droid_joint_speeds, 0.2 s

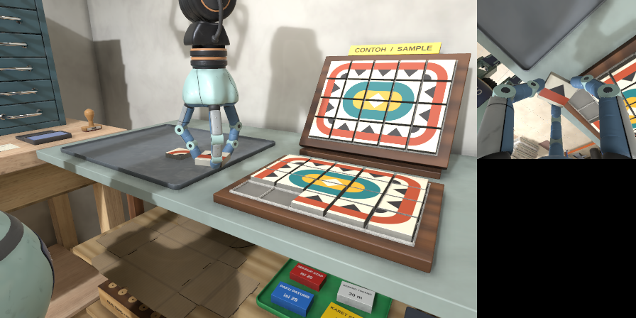R joints 25 13 128 7 32 41, 324 -153 70, 1 1 -100, 31 -95 -1, 48, tips 0 -29 145, 30 16 146, -30 16 146. Torso joints 288. Base. Camera -68 -480 229, 78 54 -31, 56 -83 -1

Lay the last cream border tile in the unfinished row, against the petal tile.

[0.56, 0.26, -0.30, 0.10, 0.09, -0.02, 0.76, 0.000, 0.000, 0.000, 0.000, 0.000, 0.000, 0.000, 0.000, 0.000, 0.000, 0.000, 0.000, 0.00]
